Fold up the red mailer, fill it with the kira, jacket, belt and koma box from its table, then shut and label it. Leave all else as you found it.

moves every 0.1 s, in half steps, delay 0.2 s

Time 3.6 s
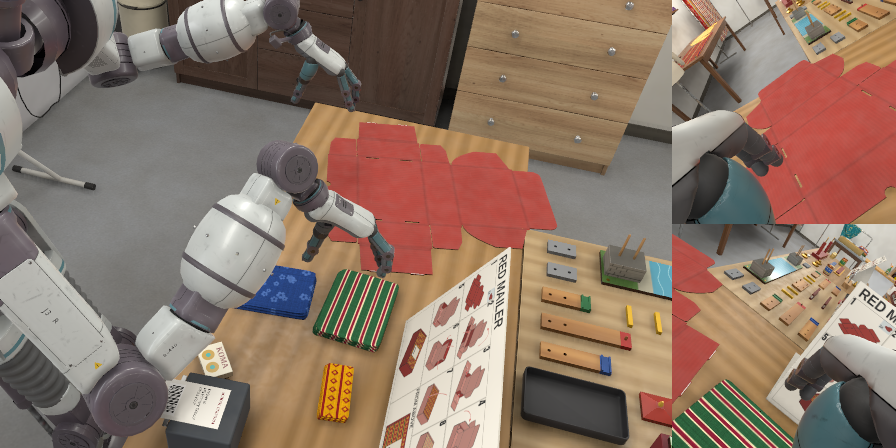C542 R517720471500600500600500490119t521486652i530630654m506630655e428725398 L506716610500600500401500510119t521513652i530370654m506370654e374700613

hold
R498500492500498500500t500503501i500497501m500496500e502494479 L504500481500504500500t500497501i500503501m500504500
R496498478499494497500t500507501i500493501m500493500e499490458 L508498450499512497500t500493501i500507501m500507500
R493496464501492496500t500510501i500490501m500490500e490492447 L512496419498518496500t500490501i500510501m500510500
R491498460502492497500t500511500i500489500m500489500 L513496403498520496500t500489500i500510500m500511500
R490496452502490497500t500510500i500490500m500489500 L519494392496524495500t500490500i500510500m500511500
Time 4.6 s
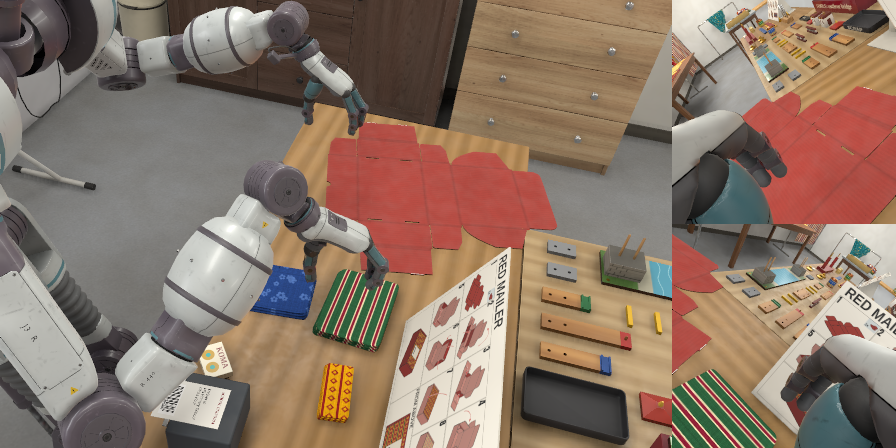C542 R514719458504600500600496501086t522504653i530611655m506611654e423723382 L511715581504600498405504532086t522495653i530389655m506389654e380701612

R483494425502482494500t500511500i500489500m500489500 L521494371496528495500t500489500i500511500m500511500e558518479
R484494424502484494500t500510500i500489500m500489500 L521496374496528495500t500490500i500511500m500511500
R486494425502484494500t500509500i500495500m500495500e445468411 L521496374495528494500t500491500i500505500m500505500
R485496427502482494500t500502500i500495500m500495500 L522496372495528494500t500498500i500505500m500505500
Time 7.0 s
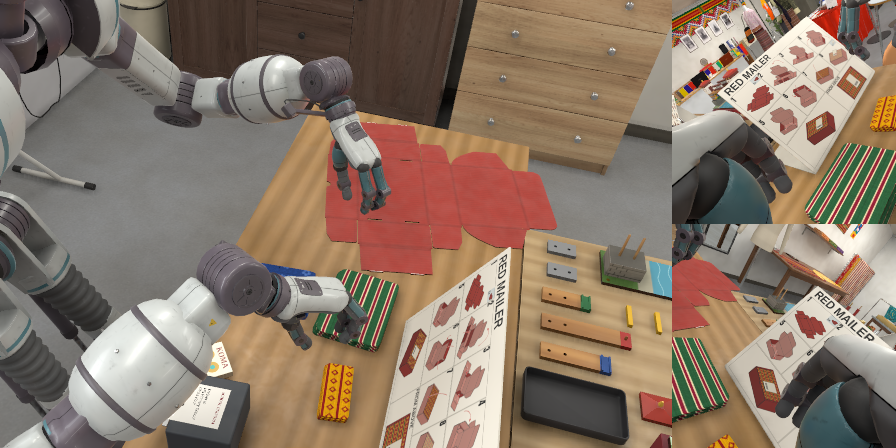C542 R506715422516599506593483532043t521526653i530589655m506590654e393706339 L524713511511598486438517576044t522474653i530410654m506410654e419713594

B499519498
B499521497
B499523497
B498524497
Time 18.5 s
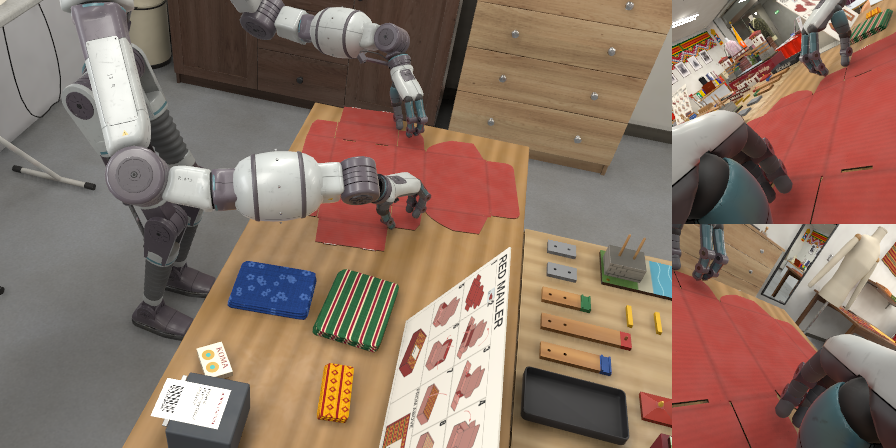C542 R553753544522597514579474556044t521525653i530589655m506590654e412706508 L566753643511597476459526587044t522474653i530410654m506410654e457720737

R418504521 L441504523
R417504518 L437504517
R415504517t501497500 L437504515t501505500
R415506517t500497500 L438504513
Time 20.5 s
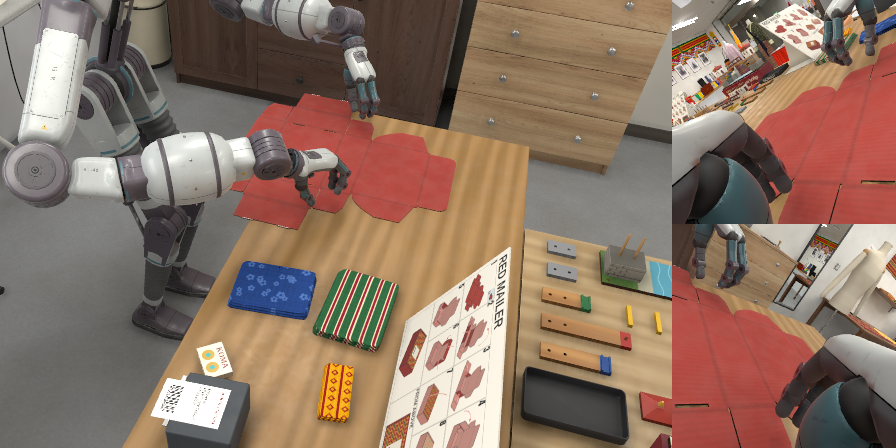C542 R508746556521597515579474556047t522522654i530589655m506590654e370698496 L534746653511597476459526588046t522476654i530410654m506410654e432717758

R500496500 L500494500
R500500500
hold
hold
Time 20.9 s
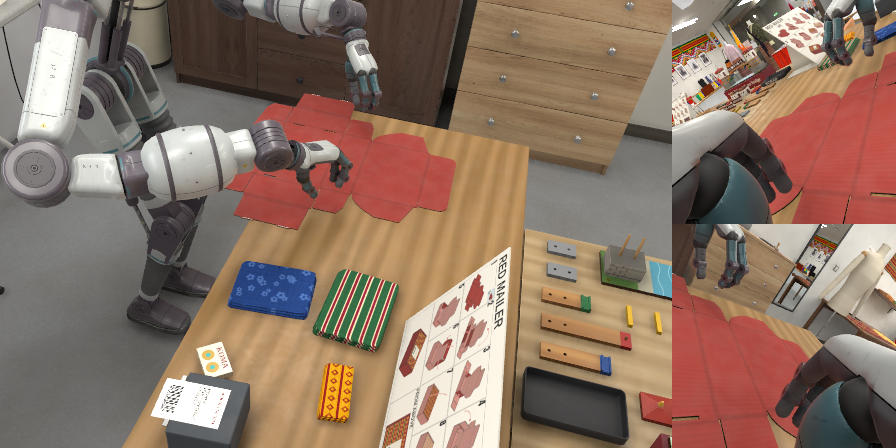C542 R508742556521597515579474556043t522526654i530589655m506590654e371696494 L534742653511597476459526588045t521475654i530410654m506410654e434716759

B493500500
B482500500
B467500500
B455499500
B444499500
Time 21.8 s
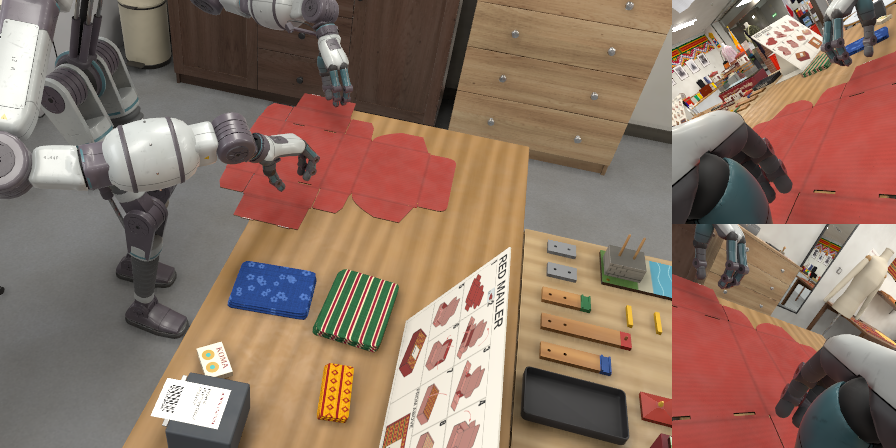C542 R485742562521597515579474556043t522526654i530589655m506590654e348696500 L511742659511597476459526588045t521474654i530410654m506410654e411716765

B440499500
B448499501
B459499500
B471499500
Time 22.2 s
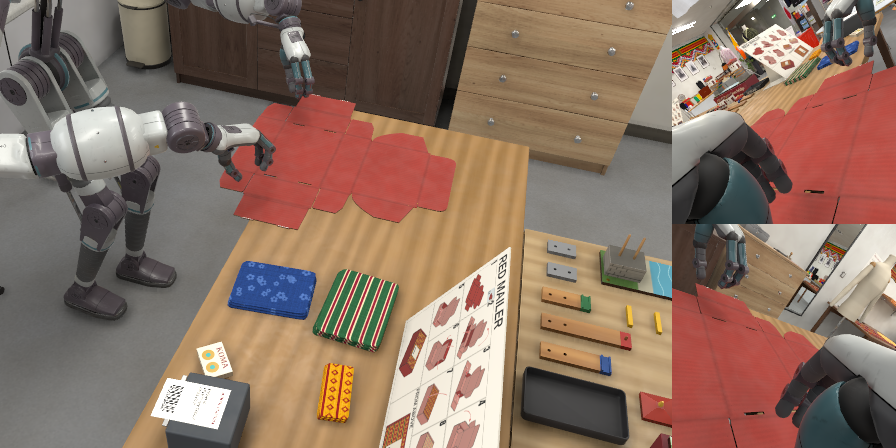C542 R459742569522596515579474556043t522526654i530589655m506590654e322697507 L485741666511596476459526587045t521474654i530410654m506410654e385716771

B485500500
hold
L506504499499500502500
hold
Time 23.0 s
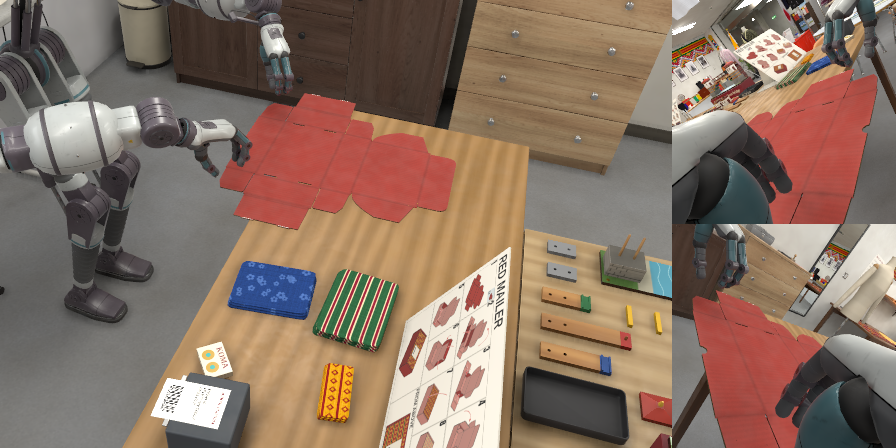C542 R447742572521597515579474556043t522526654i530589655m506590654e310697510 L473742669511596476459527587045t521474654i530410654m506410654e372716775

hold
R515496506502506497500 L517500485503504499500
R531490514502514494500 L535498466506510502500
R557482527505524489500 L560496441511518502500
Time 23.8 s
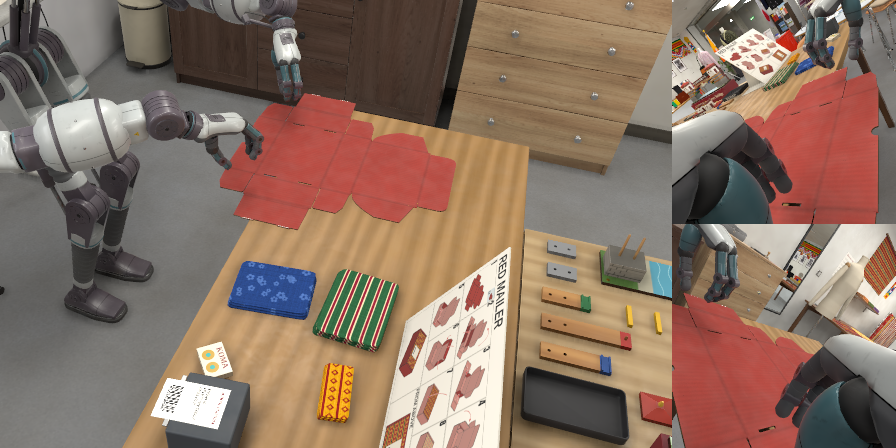C542 R457739576530594515584467542043t522526654i530589655m506590654e313707520 L483741659507598481468520593045t521475654i530410654m506410654e390716765

R512492567504544476500e472584643 L587492412518526502500e625466385
R469506573503542475500e427580670 L583496407516530501500
R436516575501538477500e391564684 L576500404516534501500
R413526571499532480500e368540689 L542514410512538501500
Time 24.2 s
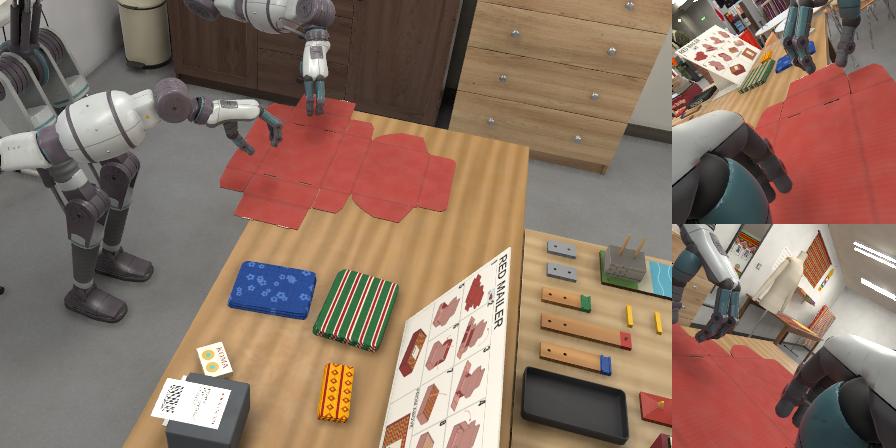C542 R468736588546589508587454516043t522526654i530589655m506590654e314726546 L501741642501600492486509599045t521475654i530410654m506410654e417711744

R411524563500528483500e370516690 L511520420507538497500
R423522549499522487500e393500652 L489528442504532498500
R447516534498516492500e427490596 L486518464501522498500
R473508518e465492541 L492510483500512500500
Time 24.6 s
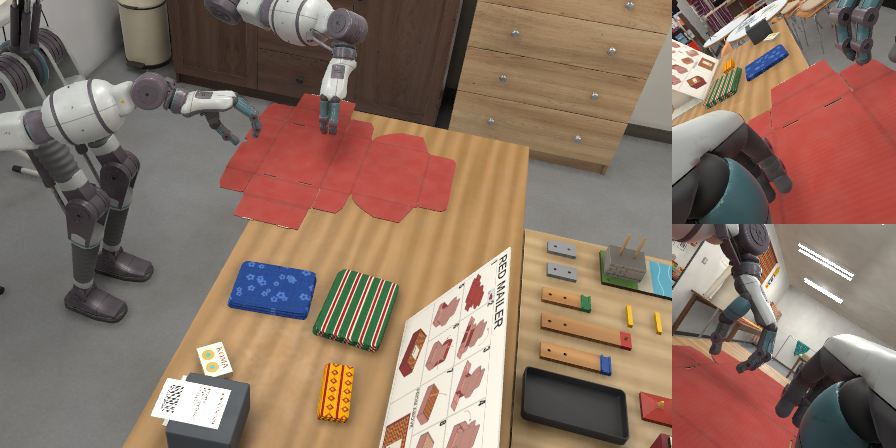C542 R453740601558581497581442496043t522526654i530589655m506590654e291735582 L511743625499600500512500599045t521474654i530410654m506410654e434703721

Re485496514
R500504500500500500500
L500498500
hold
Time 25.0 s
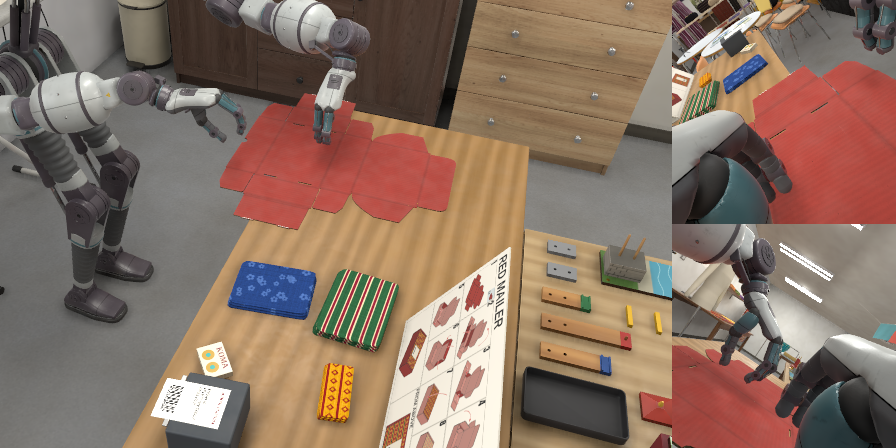C542 R446742606561579492579439490043t522526654i530589655m506590654e281734595 L509746620499600501523500597045t521474654i530410654m506410654e436702715

hold
R500510500e497498486 L500504500
R500526500499500497500e495496475 L498510499
R498544499e492494470 L497518501
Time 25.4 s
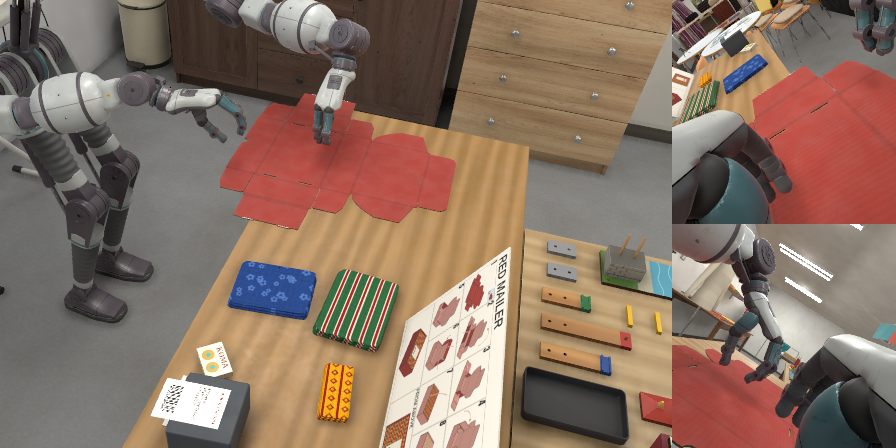C542 R446742606561579492578439490043t522526654i530589655m506590654e281734595 L509746620500600500523500597045t521474654i530410654m506410654e436702716

R498558499501500496500e489496488 L494524501498498499500
R503558499501498496500 L494526501
R507558500499498497500 L494526501
R511544498 L497520501
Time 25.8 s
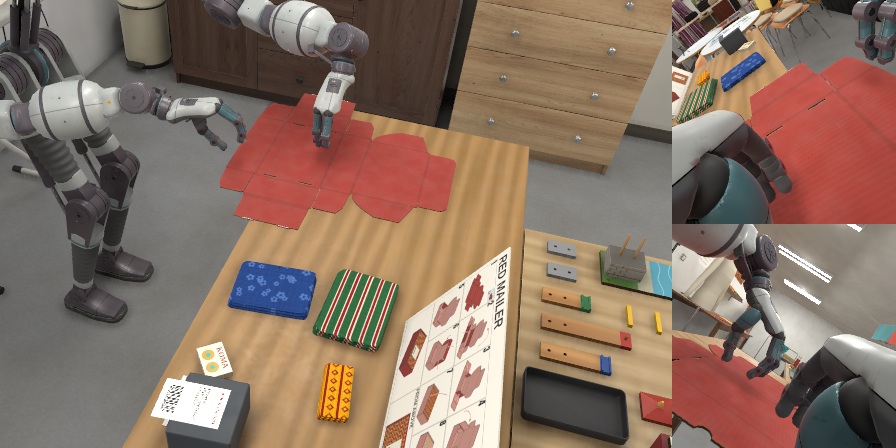C542 R446749605562578492577437490043t522526654i530589655m506590654e280733591 L509749620500600500522500598045t521474654i530410654m506410654e435703716

R509536497 L500514500
R505520496 L498510499
hold
hold
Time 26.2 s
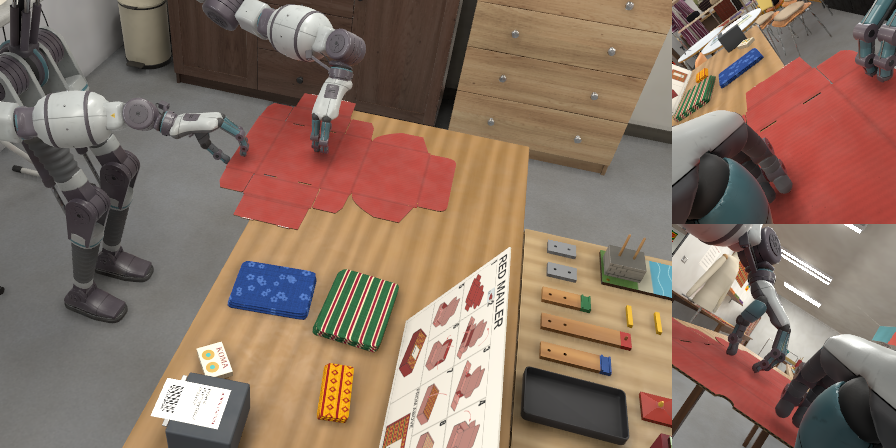C542 R448759605564577493576436491043t522526654i530589655m506590654e280734595 L508753620500600500522500598045t521474654i530410654m506410654e433705716

hold
hold
L500506500
L500510500
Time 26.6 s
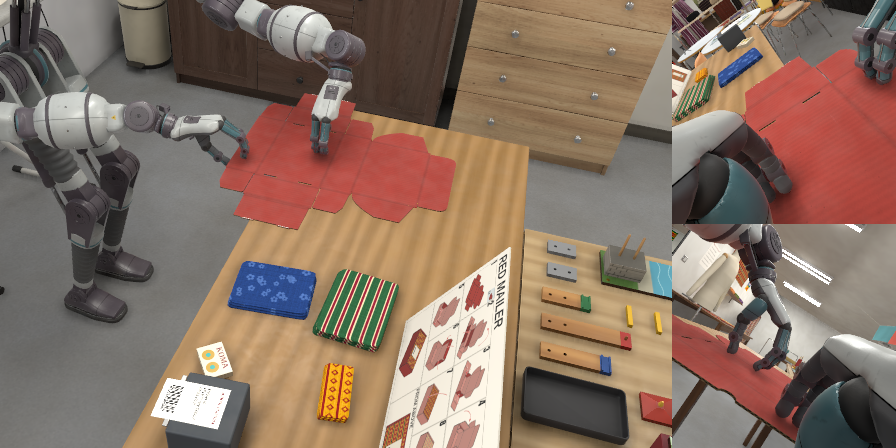C542 R448760605564577493576436491043t522526654i530589655m506590654e280734595 L508754620500600500522500598045t521474654i530410654m506410654e433705716

L500514500
L500518500t500499500
L499524502
L499530502
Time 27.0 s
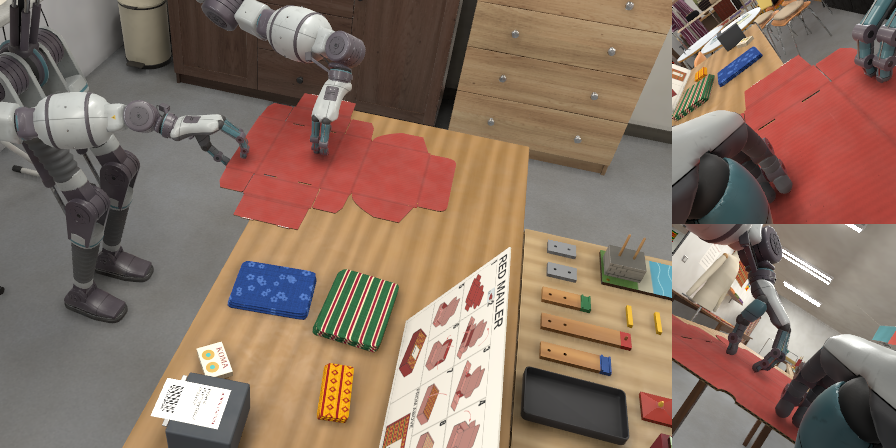C542 R448760605564577493576436491043t522526654i530589655m506590654e280734595 L508754620500600500522500598045t521475653i530410654m506410654e433705715

hold
hold
L501530503
Lt500498500i501500501
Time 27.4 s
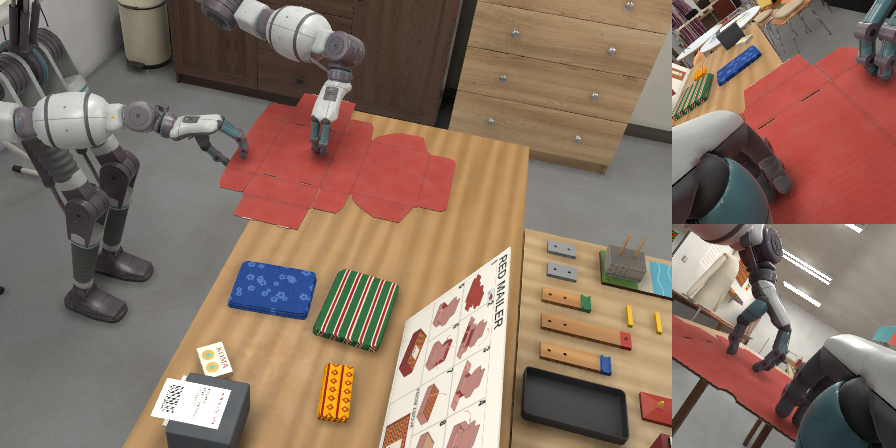C542 R447760605564577493576436491043t522526654i530589655m506590654e280734595 L508754620501600501521499598045t521475653i529410654m506410654e433704715

R507500500
R519500496 L501534503
R536498490 L501538503t500497499
R548486487500500507500 L499542502
R550472488501500516500 Li500499500
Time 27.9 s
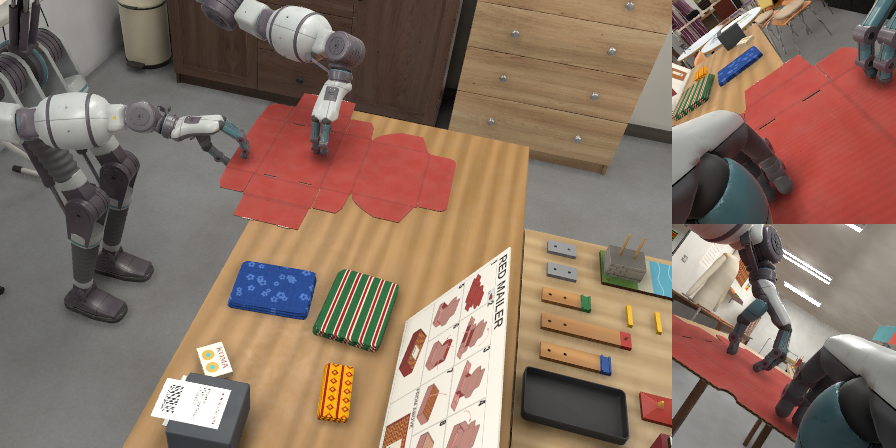C542 R449760605564577493576436491043t522526654i530589655m506590654e281734595 L508754620500600500521500598045t522475653i530411655m506410654e433705715

R538450490503500517500 L499544504t500498500
R527436492504500512500e553502430 L499544504t500495500i500502500m500501500
R534426492503500514500t499503499 Lt500491499i500505499m500503499
R552426487502500518500 Lt501485498i500509499m500504499
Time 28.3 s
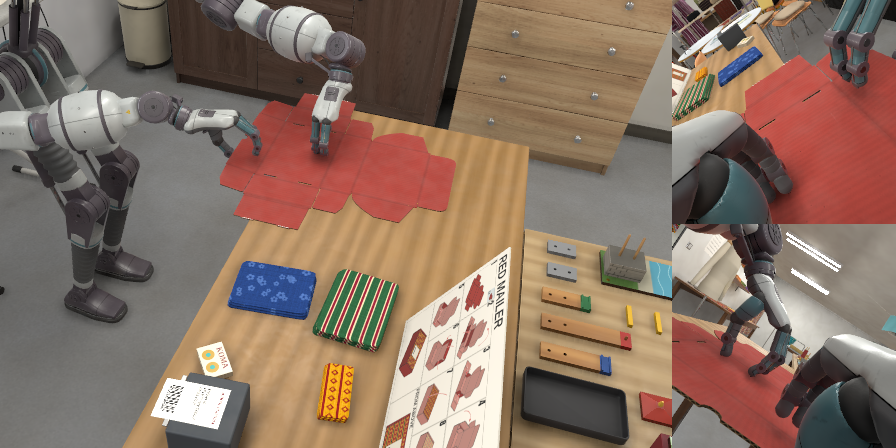C542 R456753603557582493582443490046t522523654i530589655m506590654e293736584 L508754619500600500521500598046t522476653i530411654m506410654e433705715

R572438484503500524500t499506499 Lt501483498i500510499m500504499
R582454479503500524500t499507499
R588476478504498522500t499509499e630492463 L499544504t501487498i500508499
R588496478504498519500t499510498e617488471 Lt501492499i500505499
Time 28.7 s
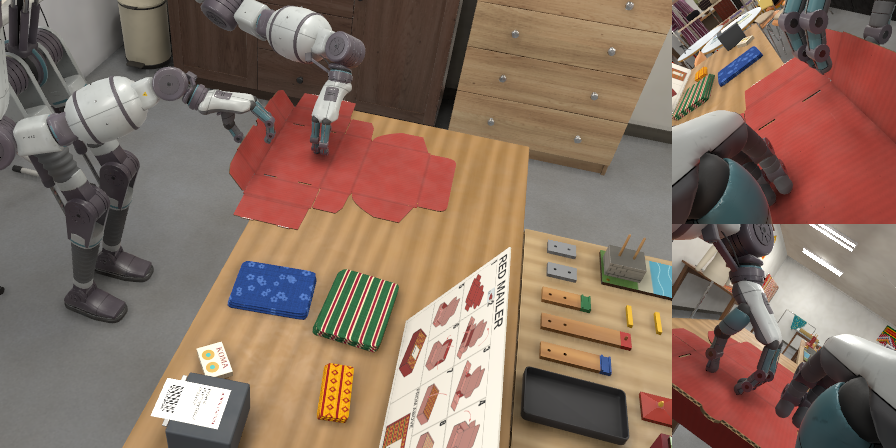C542 R466741601546589494588454489048t522521654i530589655m506590654e310737572 L508754619500600500521500598040t522472652i530412654m506414653e433705715

R577510480501500516500t499511498e589488483 L499546504t500497500i500503500m500498501
R559514485e559492495 Lt500500501i500502500
R538514490501500503500t500510499 Lt500502501i500501501m500497501
R522512493 Lt500503501i500500501
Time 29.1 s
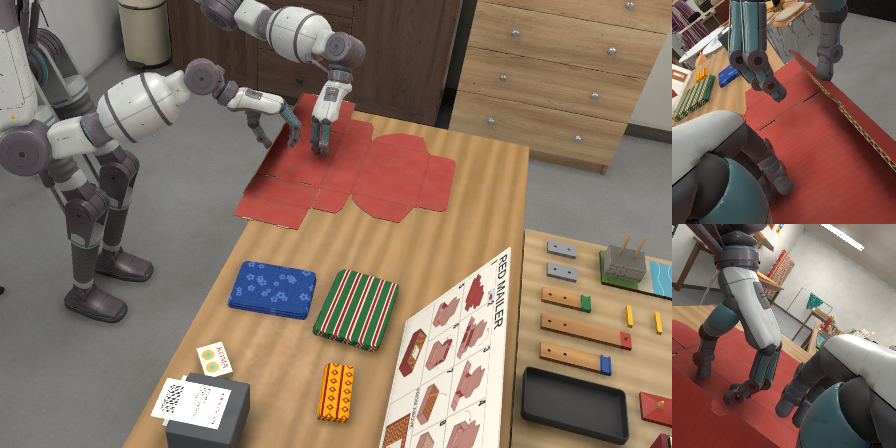C542 R480740597534594496593465489045t521524653i530589655m506590654e332735567 L508755619500600499522501598034t522467652i530413654m506413654e433705714

R501502498 Lt500504501
R482494505501500496500 Li500499500
R470488508500500493500t500504500 Lt500504501m500499500
R468488507t501502500
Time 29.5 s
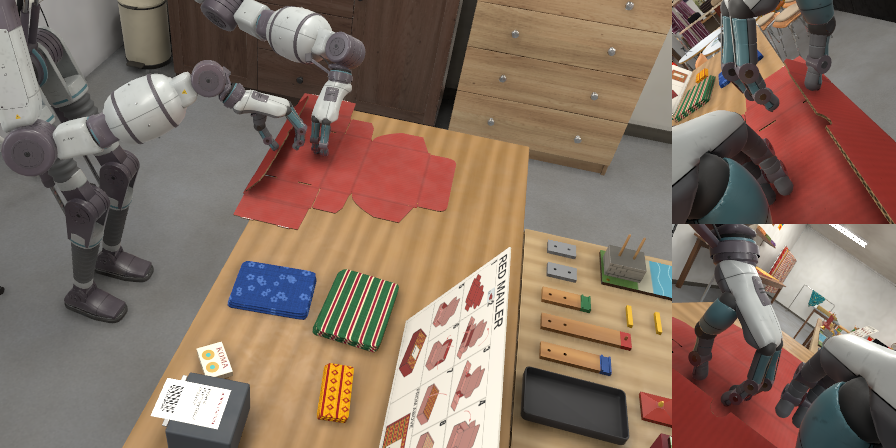C542 R481741597534594496593466489039t521530653i530589655m506590654e336734567 L508755619500600499522501598035t522468652i530413654m506412654e433705714

R481492504499500497500t501500500 Lt500505502i500498501
R496500502t501499500
Rt500498500 L500546507
Rt500498500 L500548507
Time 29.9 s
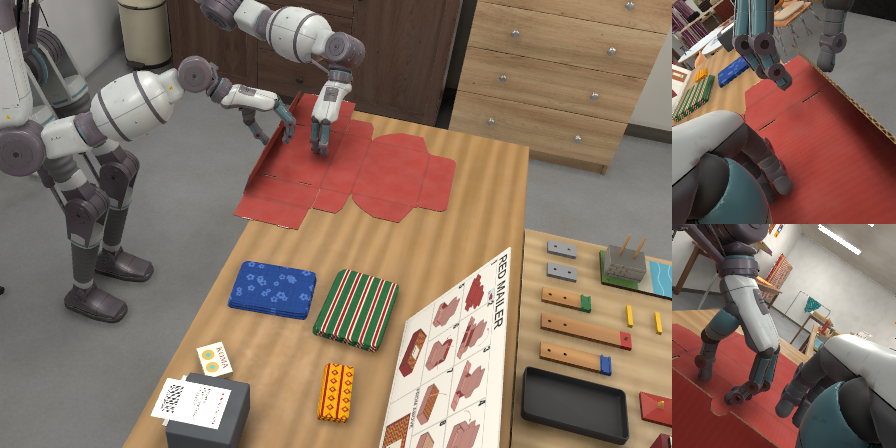C542 R475738598537593496592463489039t521530653i530589655m506590654e329735567 L508755619500600499522501598036t522468652i530413653m506411654e433705714

R504506498
R491512496499500497500t500498500
R473520494499498497500
R454530486499494497500t500499501
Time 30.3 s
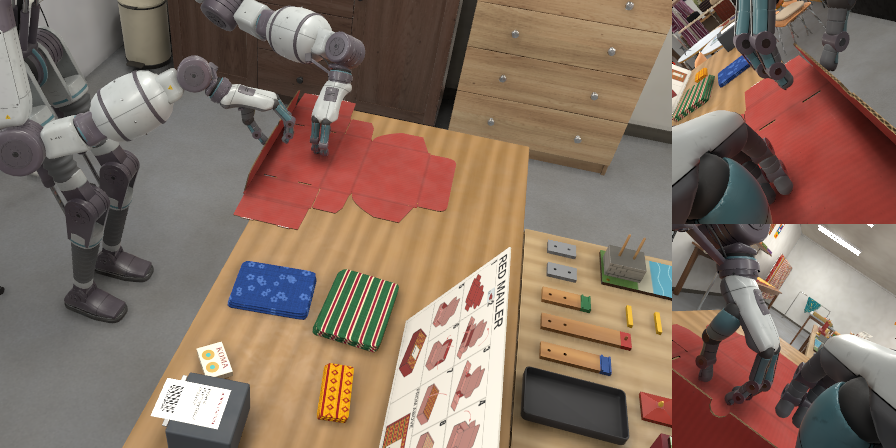C542 R475738598537593496592462489041t521528653i530589655m506590654e329735567 L508755619500600499522500598036t522467652i530412654m506411654e433705714

R446534473499492497500t500499501
R456530448499488497500
R472524425499486502500
R484518407499484504500e468438376
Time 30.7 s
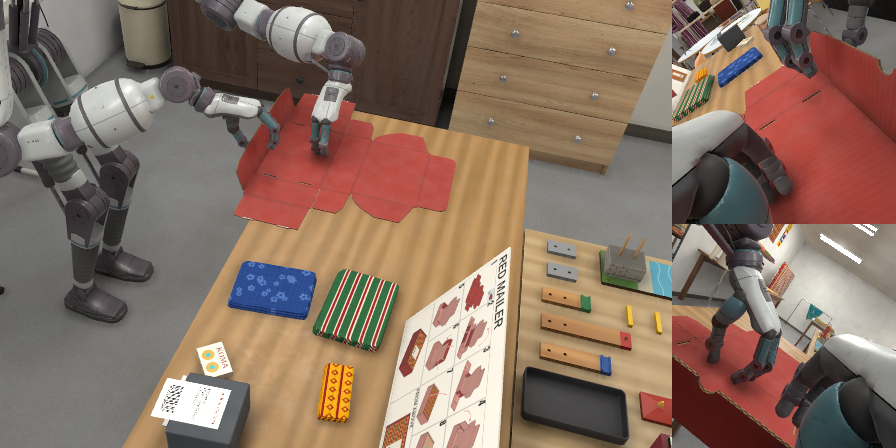C542 R465743595540592497591460493043t521526654i530589655m506590654e317734563 L508755619500600499522500598036t522467652i530412654m506411654e433705714

R488518407501484506500e478428373
R516512424502480508500
R548506448501476513500
R577500475499472516500
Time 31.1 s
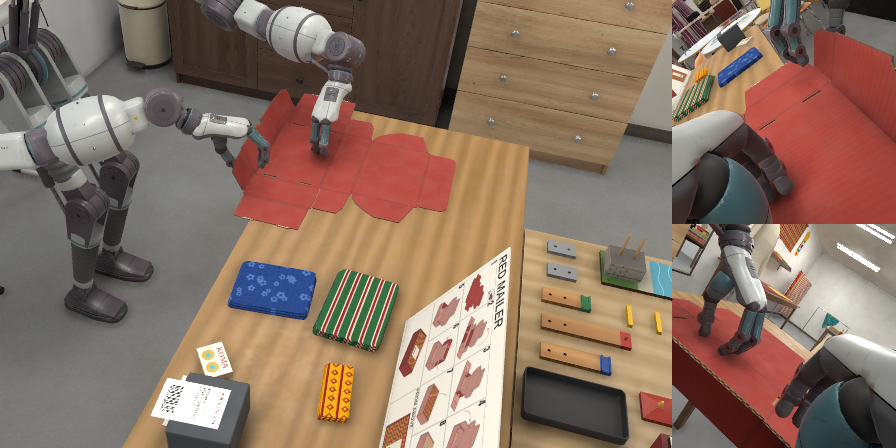C542 R460746577538592500592462504043t521526654i530589655m506590654e309723541 L508755619500600499522500598036t522467652i530412654m506411654e433705714

R586498498498468518500t500501499
R581494524496464519500
R570490543496462519500t500502499
R552486562496462517500t500503499
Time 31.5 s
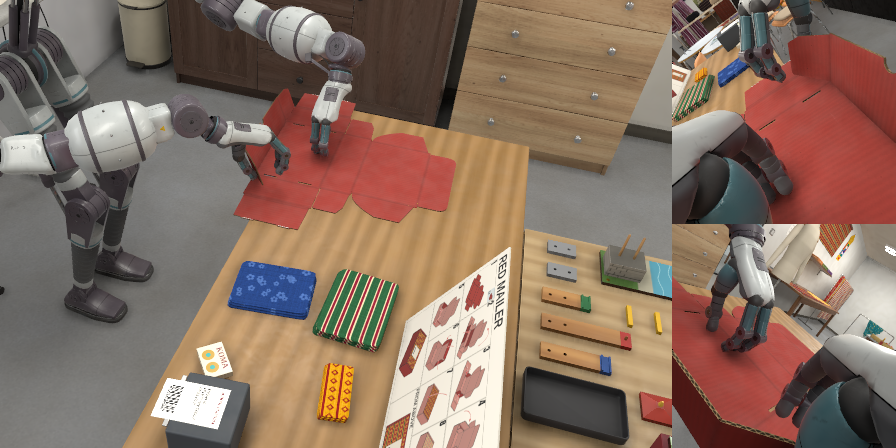C542 R473746574528596506593471523045t522524654i530589655m506590654e326710522 L508755619500600500522500598036t522467652i530413654m506411654e433705714

R534486574497464512500
R514490582497464508500t500503500
R497496583499466504500
R483506578501466503500
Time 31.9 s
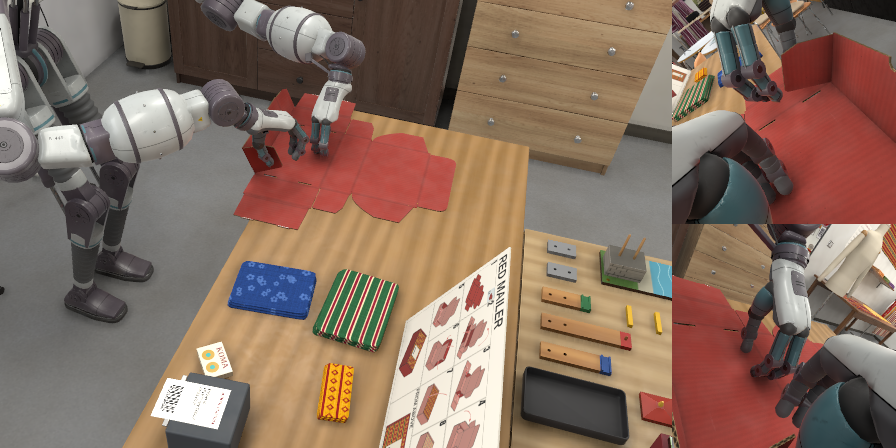C542 R481743586517598508586482547043t521526653i530589655m506590654e347702519 L508755619500600500522500598036t522467652i530413654m506411654e433705714

R472514573502468501500
R470520557502472501500
R473522542502480501500
R484518523502488501500t501500500
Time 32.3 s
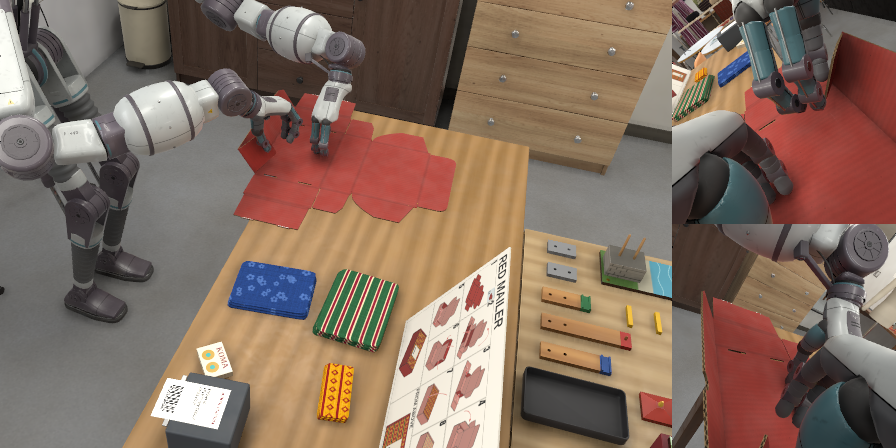C542 R476743602514598511573483566042t521527653i530589655m506590654e354702521 L508755619500600500522500598036t522467652i530413654m506411654e433705714

R492514512502494501500
R503502499t501499500
R506492495501502503500
R515466481502508501500
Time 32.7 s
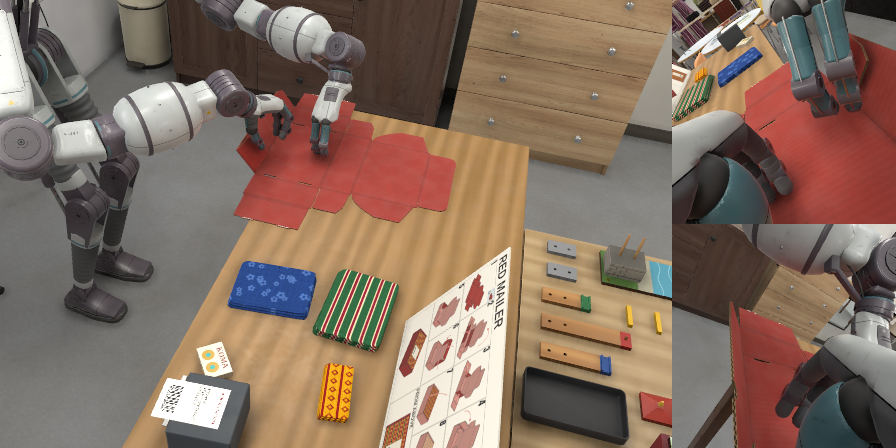C542 R472746607513598512568482572042t521527653i530589655m506590654e354702521 L508755619500600500522500598036t522467652i530412654m506411654e433705714

R521442469502510501500
R521424451504498498500t501499501
R519424440505484496500
R535448424505480496500
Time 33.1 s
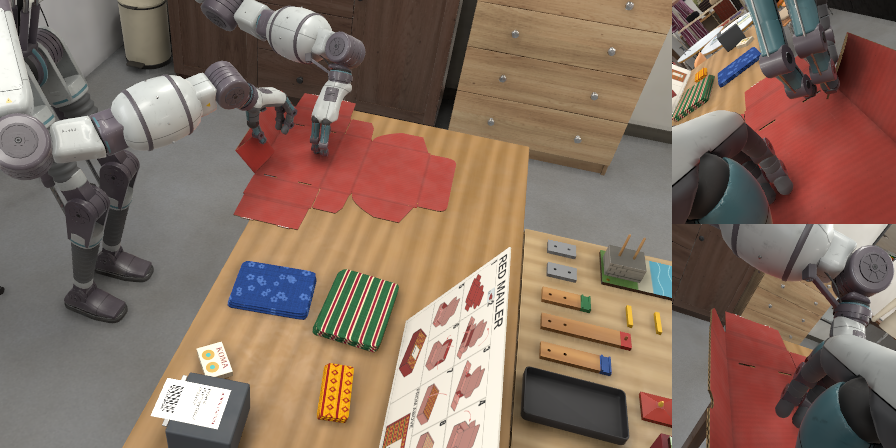C542 R474736603514598512571482568042t521527653i530589655m506590654e354700519 L508755619500600500522500598036t522467652i530412654m506411654e433705714

R559476414506484499500t500500499
R575498408504488501500t499500499
R579504409503490499500 L500550507
R578510411503492499500
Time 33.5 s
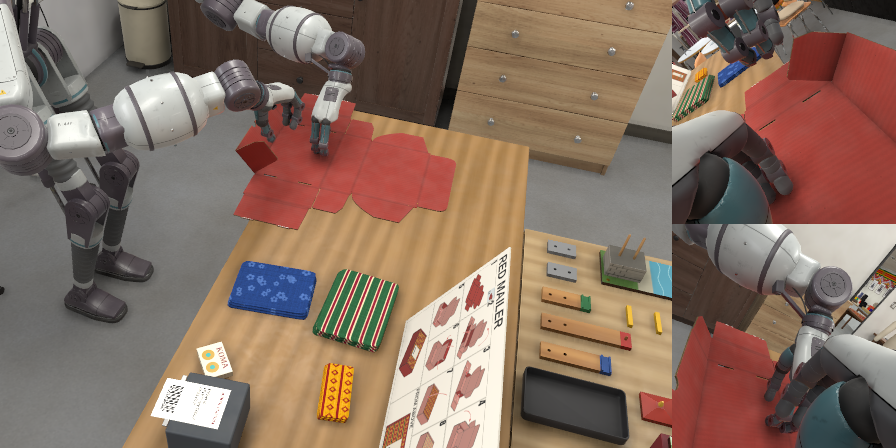C542 R481726587515597517561477576043t522526653i530589655m506590654e357692513 L508755619501600499522500598036t522467652i530412654m506411654e433705714

R578516411503494499500
R579530416501494498500
R579546421501494498500
R574564432500494500500
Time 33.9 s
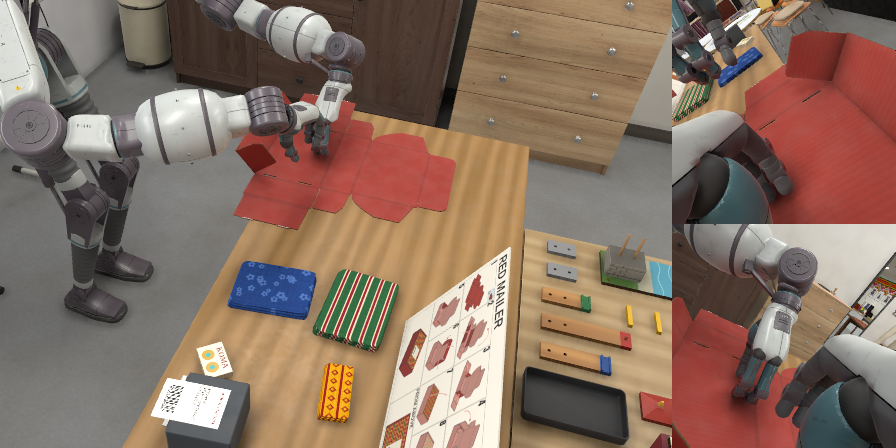C542 R496727569515597521556475579043t521526653i530589655m506590654e366689515 L508755619500600500522500598036t522467652i530412654m506411654e433705714

R568574440
R555582458497498501500
R540582477497498501500
R525572493
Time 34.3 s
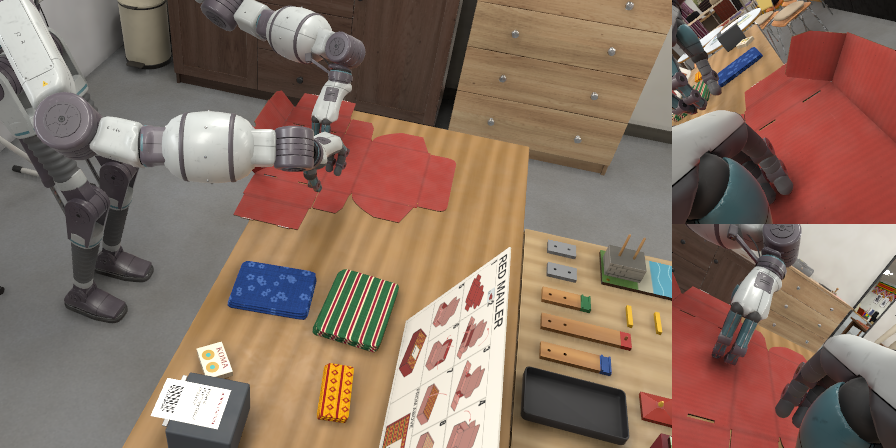C542 R509739556514596523553473580043t521526653i530589655m506590654e380689524 L508755619500600500522500598036t522467652i530412654m506411654e433705714

R514556500
R507536500
hold
hold
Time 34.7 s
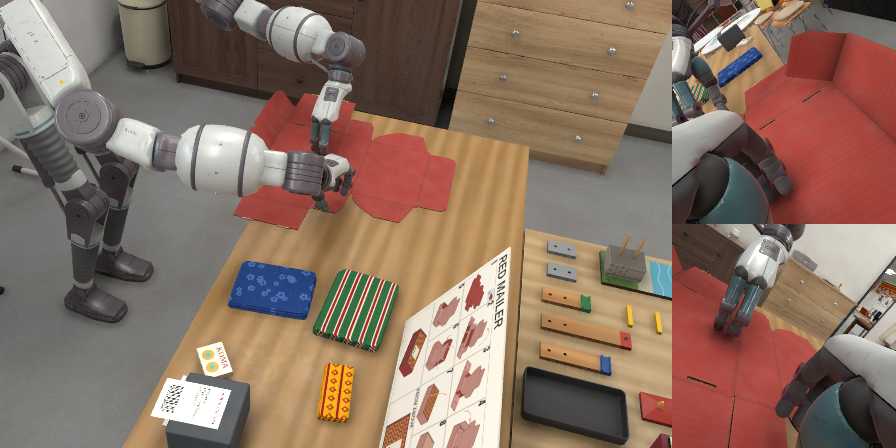C542 R513751555514596522552474581043t521526653i530589655m506590654e387691531 L508755619500600500522500598036t522467652i530412654m506411654e433705714

hold
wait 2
R507508500
R510512500
R511512498
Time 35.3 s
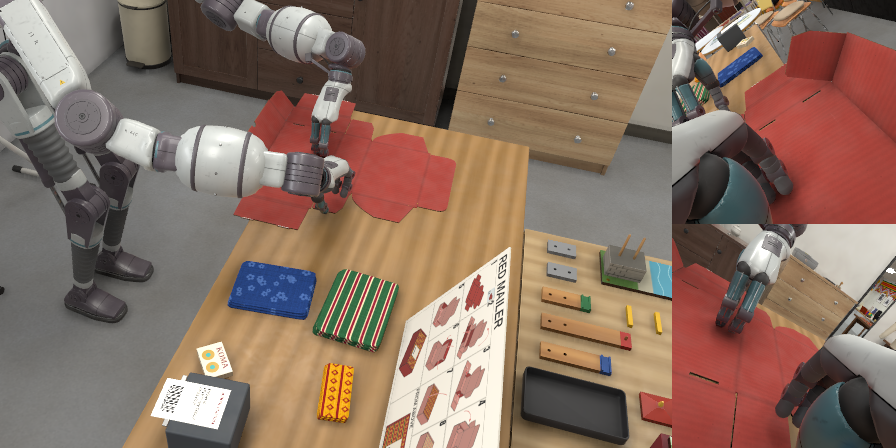C542 R513752555514597521553474581043t521526653i530589655m506590654e387691531 L508755619500600500522500598036t522467652i530412654m506411654e433705714

R509510497
R507508497
hold
hold
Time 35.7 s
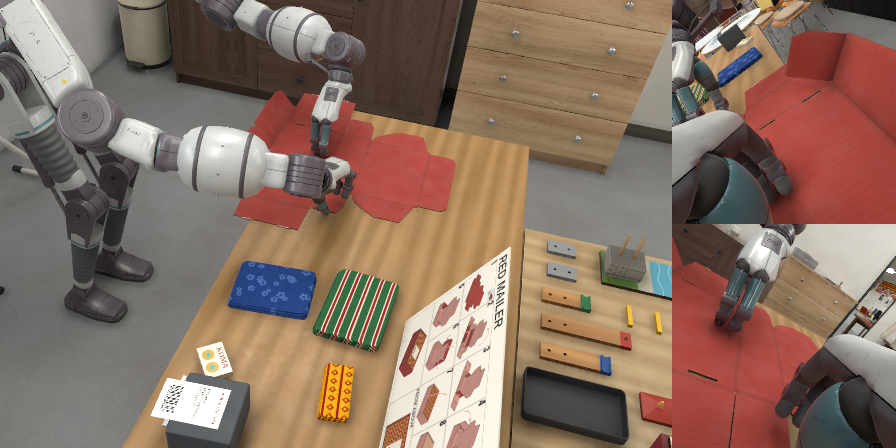C542 R514752554515597521553474581043t521526653i530589655m506590654e388691532 L508755619500600500522500598036t522467652i530412654m506411654e433705714

hold
R502506501
R501506503502498501500
R502508501
hold
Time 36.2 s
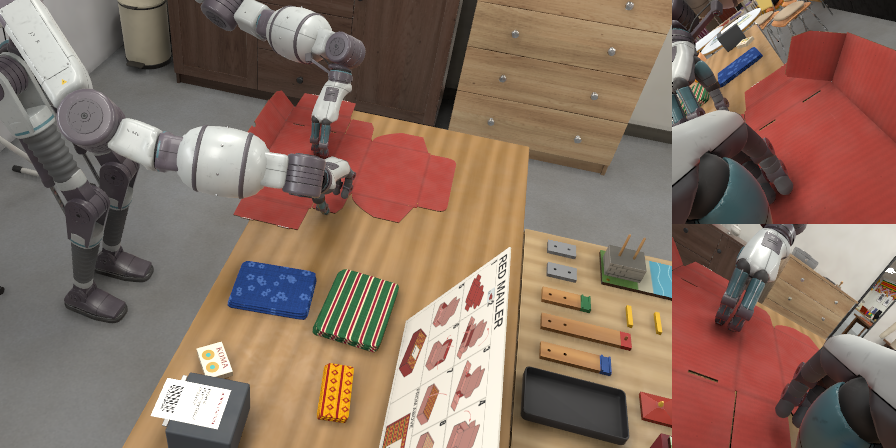C542 R513752555514597521553474581043t521526653i530589655m506590654e387691532 L508755619500600500522500598036t522467652i530412654m506411654e433705714

R507510505
R509510508
R509510511
R509510511
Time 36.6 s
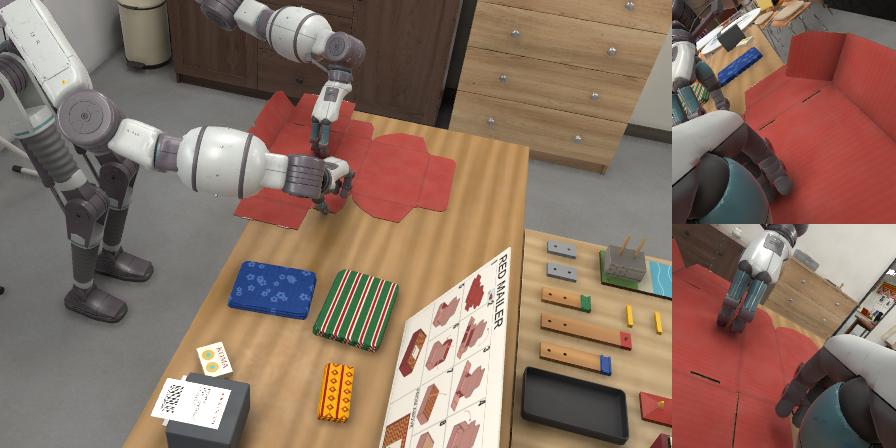C542 R513753556514596522552474581043t521526653i530589655m506590654e387691532 L508755619500600500522500598036t522467652i530412654m506411654e433705714

R508510513
R508510513t501501501
R508510510
R508510510
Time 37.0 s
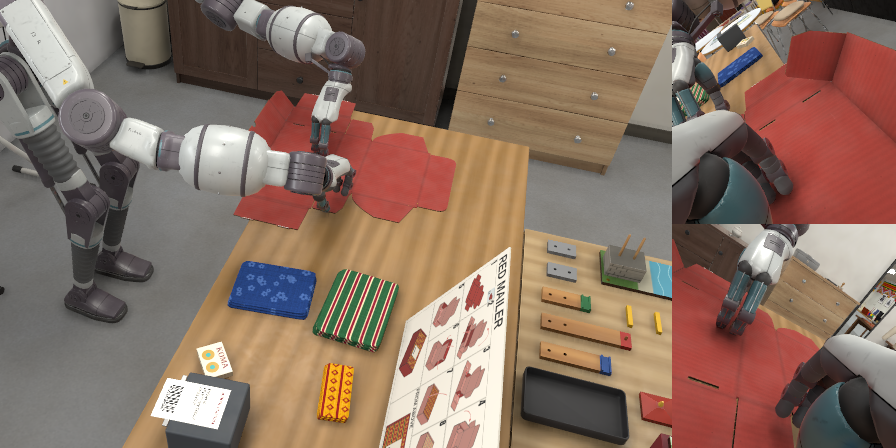C542 R514753558514597522552474581044t520525653i530589655m506590654e388692533 L508755619500600500522500598036t522467652i530412654m506411654e433705714

hold
Rt503504500
Rt504505499
Rt504506499
